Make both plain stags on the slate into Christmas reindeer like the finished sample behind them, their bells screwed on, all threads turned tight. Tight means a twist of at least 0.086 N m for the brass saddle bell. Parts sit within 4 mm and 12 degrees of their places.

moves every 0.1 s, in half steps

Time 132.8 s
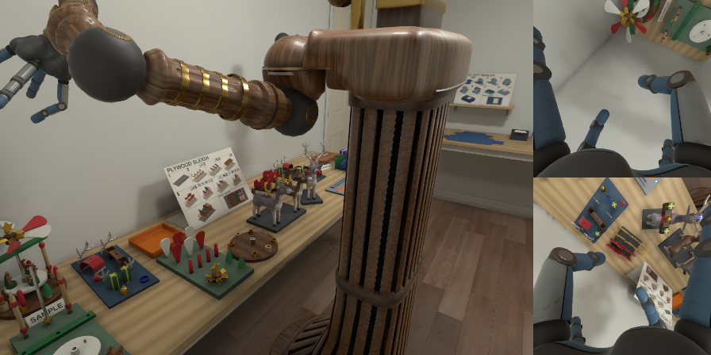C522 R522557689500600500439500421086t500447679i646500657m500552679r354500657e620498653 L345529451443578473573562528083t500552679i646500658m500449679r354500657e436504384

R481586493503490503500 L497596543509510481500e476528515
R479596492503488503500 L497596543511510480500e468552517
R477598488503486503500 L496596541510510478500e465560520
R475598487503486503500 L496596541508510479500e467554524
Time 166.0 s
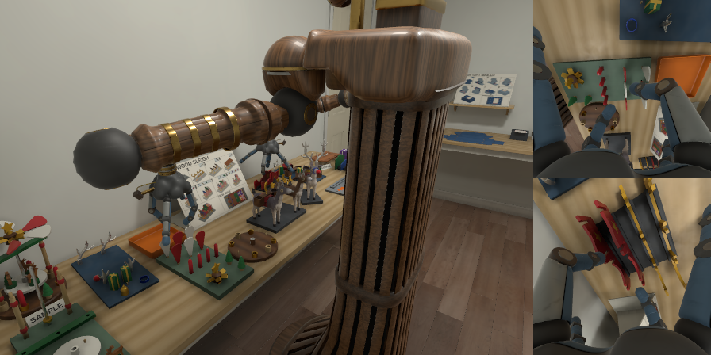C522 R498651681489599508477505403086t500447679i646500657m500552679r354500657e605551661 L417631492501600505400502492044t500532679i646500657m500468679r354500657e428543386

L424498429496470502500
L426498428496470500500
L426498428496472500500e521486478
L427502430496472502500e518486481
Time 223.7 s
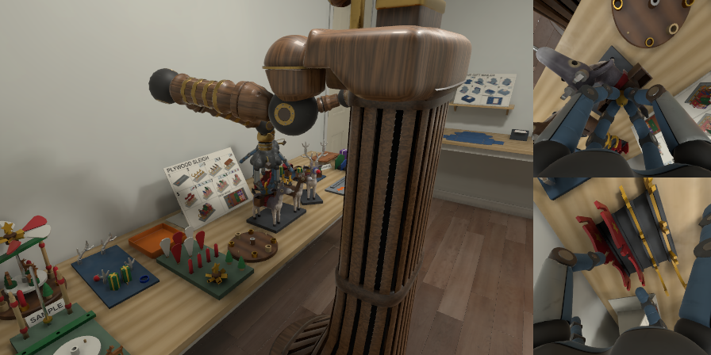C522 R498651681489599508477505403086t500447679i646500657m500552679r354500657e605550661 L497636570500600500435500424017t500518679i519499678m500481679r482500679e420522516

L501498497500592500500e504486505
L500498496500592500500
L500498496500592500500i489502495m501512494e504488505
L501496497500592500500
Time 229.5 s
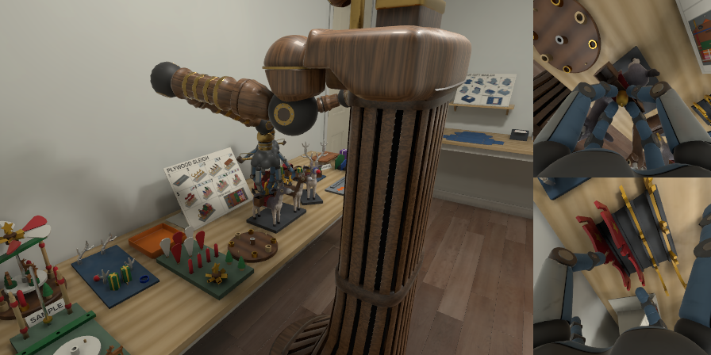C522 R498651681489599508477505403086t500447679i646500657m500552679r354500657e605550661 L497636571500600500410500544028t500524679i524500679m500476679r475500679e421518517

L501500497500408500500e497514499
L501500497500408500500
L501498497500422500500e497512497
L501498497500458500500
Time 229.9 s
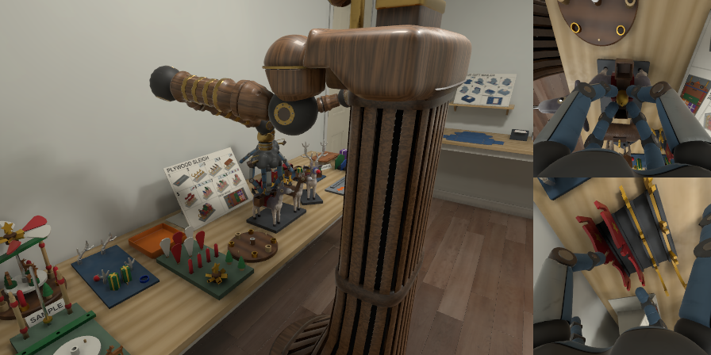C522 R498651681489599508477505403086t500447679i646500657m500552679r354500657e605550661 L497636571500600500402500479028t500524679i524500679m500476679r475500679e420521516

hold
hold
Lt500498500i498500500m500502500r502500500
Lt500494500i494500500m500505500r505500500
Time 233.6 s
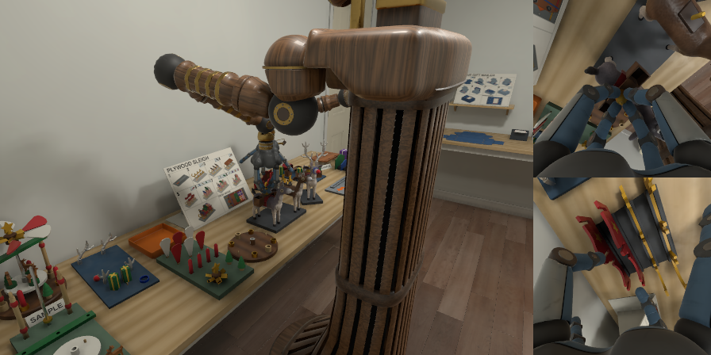C522 R498651681489599508477505403086t500447679i646500657m500552679r354500657e605550661 L498635570500600500570500571015t500517679i519501679m497482678r484498678e424512519

hold
L501498497i483503490
Lm504513493r511499494
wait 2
Lt500491495i485502492m503512494r510499495
Lt500496498i493501497m501505497r505500498
Lt500501500i501500500m500499500r499500500
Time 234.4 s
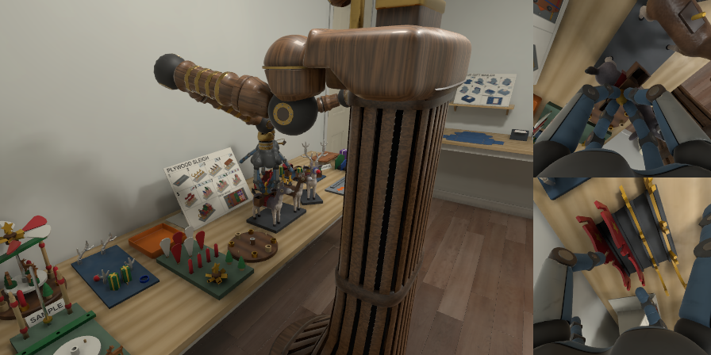C522 R498651681489599508477505403086t500447679i646500657m500552679r354500657e605550661 L498635570500600499570500571016t500518679i519501679m503482678r483499678e424512519

Lt500501500
Lt500502500i501500500m500499500r498500500
Lt500502500i502500500m500498500r498500500
Lt500504500i503500500m500496500r496500500
Li503501499
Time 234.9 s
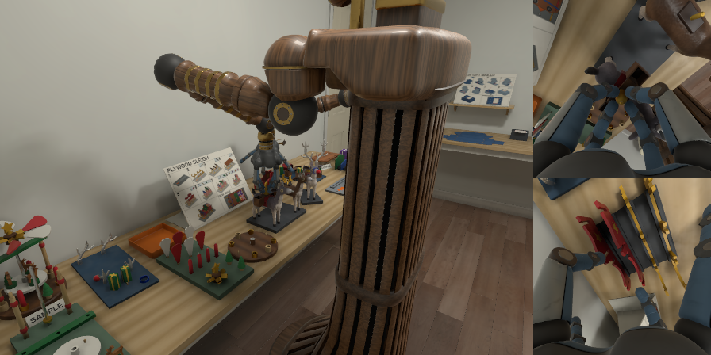C522 R498651681489599508477505403086t500447679i646500657m500552679r354500657e605550661 L498635570500600500570500571023t500521679i522501679m502479679r480499678e424512519

Li502500500
Lt500501500m499499500r498500500
Lt500501500i501499500m498499500
Lr499501501
Lr498501501
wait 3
L495478494
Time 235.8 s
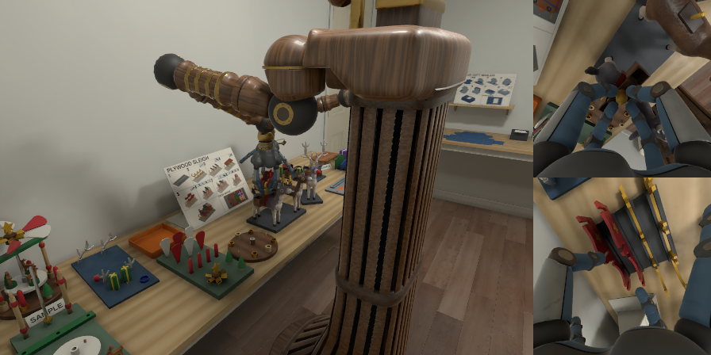C522 R498651681489599508477505403086t500447679i646500657m500552679r354500657e605550661 L498635570500600500570500571028t500524679i524501679m500476679r476500679e424512519

L486456489502494499500
L465454470502480499500e478462446
L439464448500466500500i500499500e468462424
L421480437500458500500e461472408
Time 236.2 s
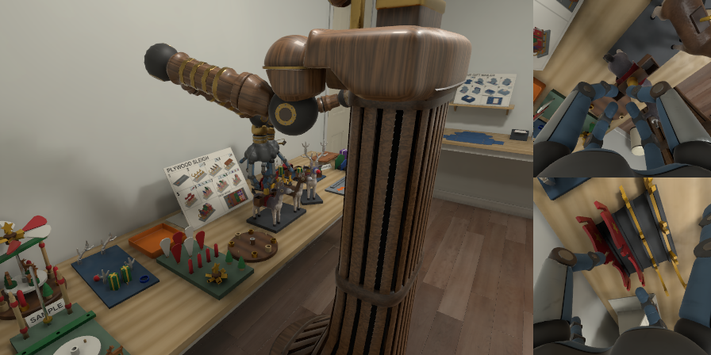C522 R498651681489599508477505403086t500447679i646500657m500552679r354500657e605550661 L492627566500600500562500578028t500524679i524501679m500476679r476500679e419504507

L414494431500454500500e462480401
L413500429500452500500e467486397
L414500431498452501500e471486397
L414500431498452501500e477486396
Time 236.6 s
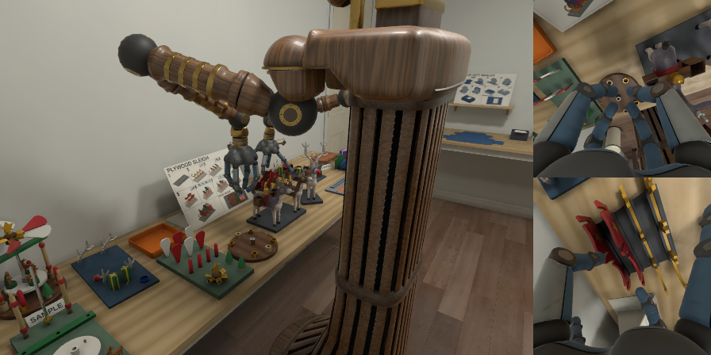C522 R498651681489599508477505403086t500447679i646500657m500552679r354500657e605550661 L473626551500600501531499595029t500524679i524500679m500476679r476500679e412499484

L414500431500452500500e486482395
L413500429500452500500e492484394
L415500428500452500500e490508384
L413500429498452501500e481554366
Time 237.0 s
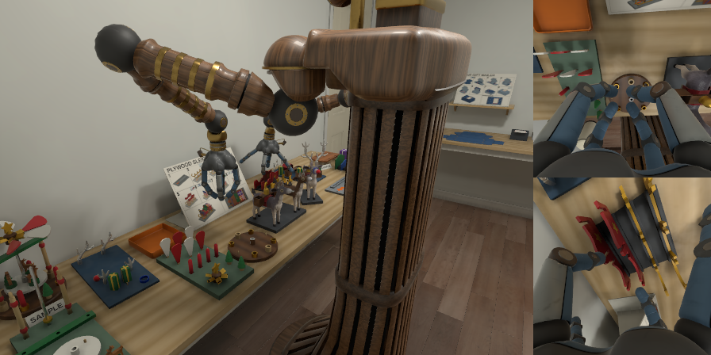C522 R498651681489599508477505403086t500447679i646500657m500552679r354500657e605550661 L451626535501600501489499599029t500524679i524500679m500476679r476500679e409497458

L414500431498452501500e488562365
L414502431500452500500e506530387
L414500431501452502500e519502406
L414498431499452503500e523494419
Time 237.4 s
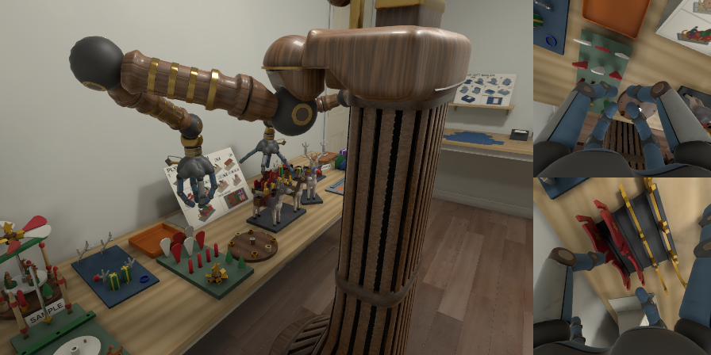C522 R498651681489599508477505403086t500447679i646500657m500552679r354500657e605550661 L432626519501600501454500589029t500524679i524500679m500476679r476500679e410504430

L415500433498452501500e523496428
L415500433500452500500e525496434
L414500431500452500500e525498438
L414500431498452501500e523500444
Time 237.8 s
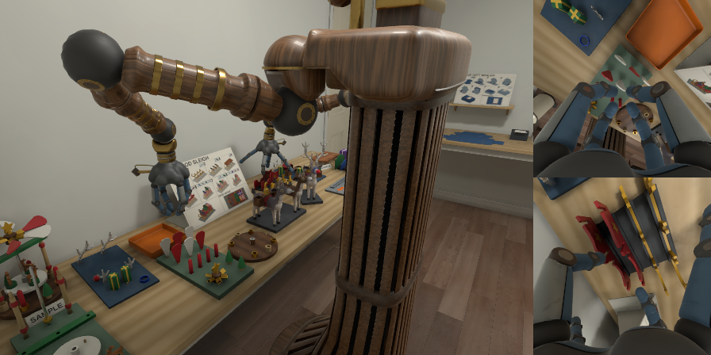C522 R498651681489599508477505403086t500447679i646500657m500552679r354500657e605550661 L415626506501600501428500569029t500524679i524500679m500476679r476500679e417502414

L414500431499454503500e522500455
L414500431499454503500e520502461
L415500433498452501500e516510462
L417508432500452500500e511516471
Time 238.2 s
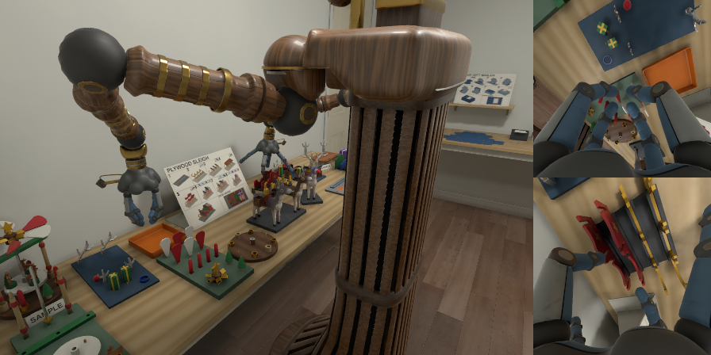C522 R498651681489599508477505403086t500447679i646500657m500552679r354500657e605550661 L393626489501600501406500534029t500524679i524500679m500476679r476500679e422503403

L420520435501454502500e506520480
L432546447499462503500e494538492
L450574461498472501500e483558501
L473592479499484503500e478564510
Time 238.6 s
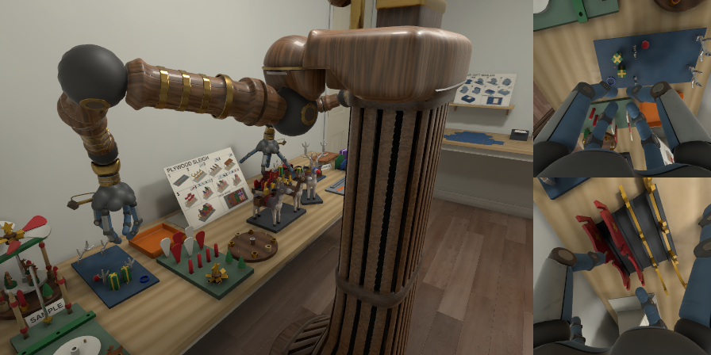C522 R498651681489599508477505403086t500447679i646500657m500552679r354500657e605550661 L379634478501600501400501507029t500524679i524500679m500476679r476500679e422511399

L492594493499494503500e478564514
L502578499e480556518
L503554503e485540515
L505528502e493522508
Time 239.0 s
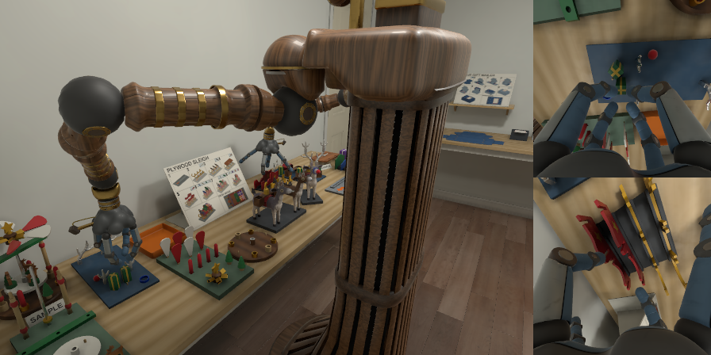C522 R498651681489599508477505403086t500447679i646500657m500552679r354500657e605550661 L376654476501600500400501502029t500524679i524500679m500476679r476500679e418523401

L504510500e494510507
hold
hold
hold
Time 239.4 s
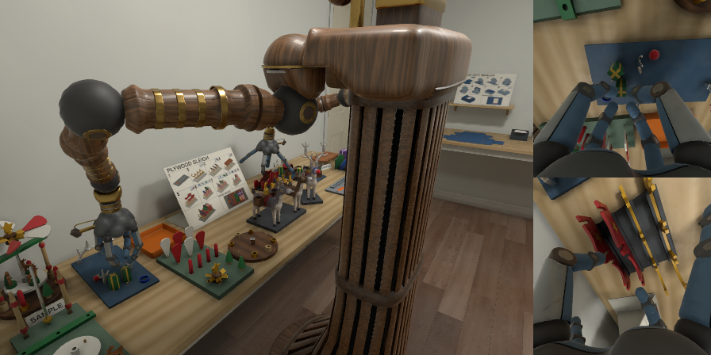C522 R498651681489599508477505403086t500447679i646500657m500552679r354500657e605550661 L377655476500600500400500502029t500524679i524500679m500476679r476500679e418524402

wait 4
L503496501
hold
hold
hold
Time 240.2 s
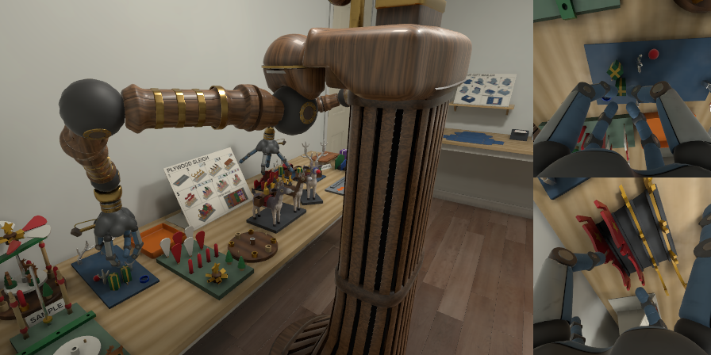C522 R498651681489599508477505403086t500447679i646500657m500552679r354500657e605550661 L377655477500600500400500502029t500524679i524500679m500476679r476500679e418524402

L504504498t500506500i506500500m500494500r495500500
L505510498r494500500
L505520498
L505528496
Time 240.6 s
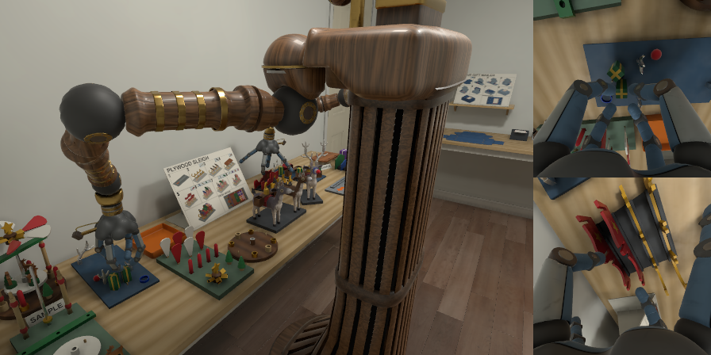C522 R498651681489599508477505403086t500447679i646500657m500552679r354500657e605550661 L377658476500600500400500502039t500530679i529500679m500471679r471500679e418525402

L504530498
L504526498
L502516499
hold
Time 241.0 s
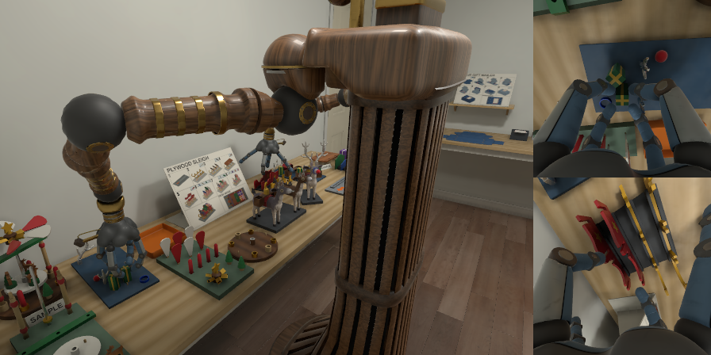C522 R498651681489599508477505403086t500447679i646500657m500552679r354500657e605550661 L377664476500600500400500502040t500530679i530500679m500470679r470500679e417530402

hold
L502498499
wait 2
Lt500497500i497500500m500502500r503500500
Lt500495500i495500500m500505500r505500500
Lt500495500r505500500
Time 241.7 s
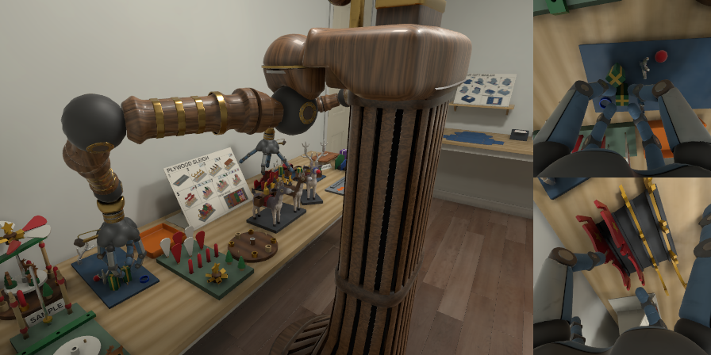C522 R498651681489599508477505403086t500447679i646500657m500552679r354500657e605550661 L377664476500600500400500502036t500528679i528500679m500471679r472500679e417530402

Lt500495500i495500500m500505500r506500500
Lt500495500i495500500m500505500r506500500
Lt500498499i498500499m500502499r502500499
Lt500496497i493500496m500507496r506500496
Lt500495496i492500495m500508495r508500495
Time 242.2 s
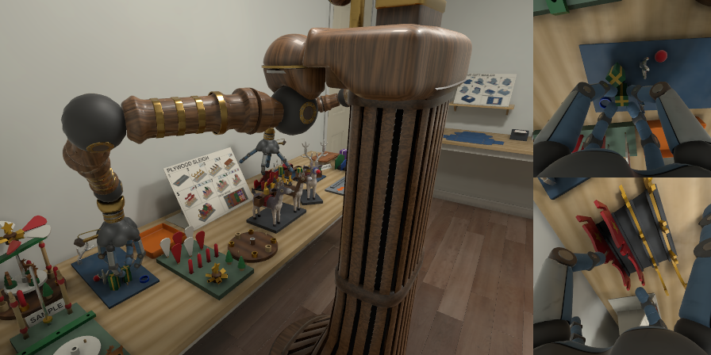C522 R498651681489599508477505403086t500447679i646500657m500552679r354500657e605550661 L377664476500600500400500502030t500524679i525500679m500475679r475500679e417530402

L502494499t500495497e495498509
L502474499i493500497m500507497e498482505
L502448499e503464501
L502422499r507499497e511450491
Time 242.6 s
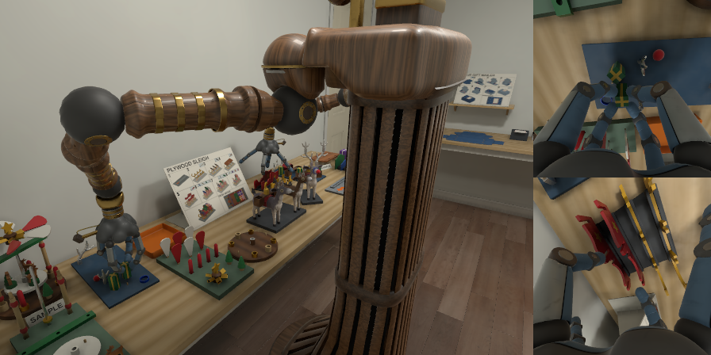C522 R498651681489599508477505403086t500447679i646500657m500552679r354500657e605550661 L377658476500600500400500502029t500524678i525500679m500475678r475500679e418525402

L504402498e515440489
L501394497e517434490
L502392499e519434494
L506392504e520436495
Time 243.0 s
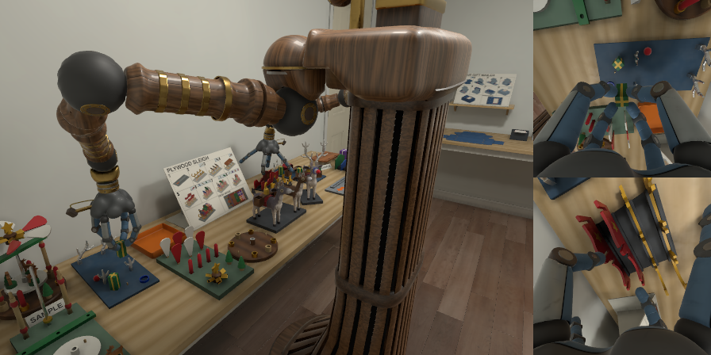C522 R498651681489599508477505403086t500447679i646500657m500552679r354500657e605550661 L378636476499600500400499502029t500524678i525500679m500475678r475500679e422510399

L516396511499504498500e519458489
L536410527501512497500e514482487
L557432544502520499500
L572458558500524500500
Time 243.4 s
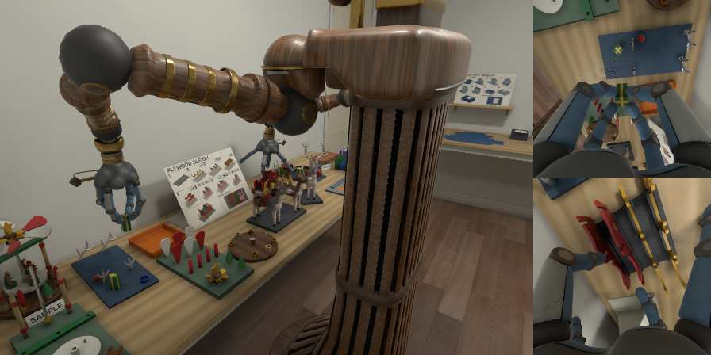C522 R498651681489599508477505403086t500447679i646500657m500552679r354500657e605550661 L385616482500600501401499511029t500524678i525500679m500475678r475500679e427501396

L582482566499526498500e479522521
L586494569499528498500e472536526
L585500567501528497500e470520540
L585500567502526499500e469502553
